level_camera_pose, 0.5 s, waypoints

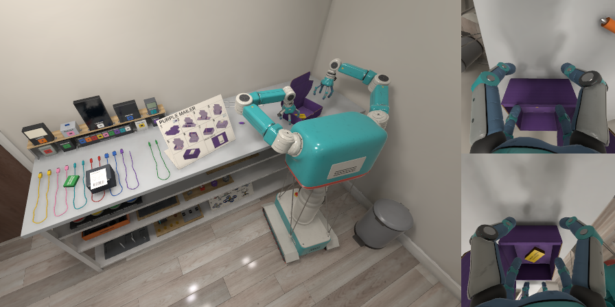R 652 849 1376, -16 98 -13, -9 -14 -99, 90, tips 0 -53 123, 51 0 124, 0 51 124, -51 0 124. L 389 896 1177, 24 95 20, -97 23 11, 94, tips 0 54 123, 53 0 123, 0 -54 123, -53 0 123. Base. Camera 973, 0 73 69, 100 0 0
R663712594484598487491486401090t500500500i500500500m500500500r500500500 L597724544524595520403523511094t500500500i500500500m500500500r500500500 B500500500

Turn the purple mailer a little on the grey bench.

R663728599475595479493477403094t500499500i502500500m500503500r498500500 L598732545526594521404524512094t500501500m500499500
